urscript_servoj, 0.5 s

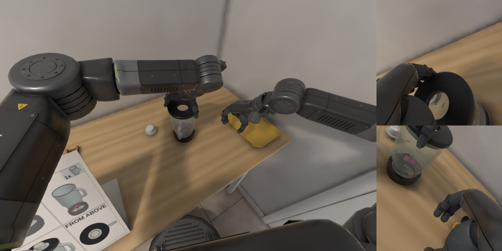R joints 71 75 -73 126 71 -57 24, 403 -250 119, 0 0 -100, 86 51 0, 50, tips 15 14 125, 24 79 126, 6 79 126, -10 40 66, -21 39 60. L joints 100 -3 -97 82 67 -103 123, 482 -68 167, 5 -3 -100, -77 -64 -2, 96, tips 15 15 121, 21 -113 121, 4 -110 124, -12 -106 122, -28 -101 104. Torso joints 354. Base. Head -10 49. Camera 71 -16 543, 64 -11 -76, -17 -99 0
servoj([1.2475, 1.3070, -1.2740, 2.2011, 1.2415, -0.9988, 0.4175]) # right
rq_move(122) # right
set_thumb([0.015, 0.014, 0.125]) # right
set_index([0.024, 0.079, 0.126]) # right
set_middle([0.006, 0.079, 0.126]) # right
set_ring([-0.010, 0.040, 0.066]) # right
set_little([-0.021, 0.039, 0.060]) # right
servoj([1.7461, -0.0605, -1.6912, 1.4360, 1.1735, -1.7998, 2.1545]) # left
rq_move(0) # left
set_thumb([0.015, 0.015, 0.121]) # left
set_index([0.021, -0.113, 0.121]) # left
set_middle([0.004, -0.110, 0.124]) # left
set_ring([-0.012, -0.106, 0.122]) # left
set_little([-0.028, -0.101, 0.104]) # left
set_torso([0.354])
set_base([0.000, 0.000, 0.0000])
set_head([-0.1697, 0.8500])

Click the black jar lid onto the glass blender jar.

servoj([1.2485, 1.3055, -1.2735, 2.1985, 1.2434, -0.9996, 0.4157]) # right
servoj([1.7130, -0.0590, -1.6893, 1.4357, 1.1466, -1.8012, 2.1557]) # left
rq_move(1) # left
set_thumb([0.016, 0.004, 0.123]) # left
set_index([0.021, -0.100, 0.124]) # left
set_middle([0.005, -0.103, 0.124]) # left
set_ring([-0.012, -0.102, 0.122]) # left
set_little([-0.028, -0.104, 0.102]) # left
set_base([0.000, 0.000, -0.0001])
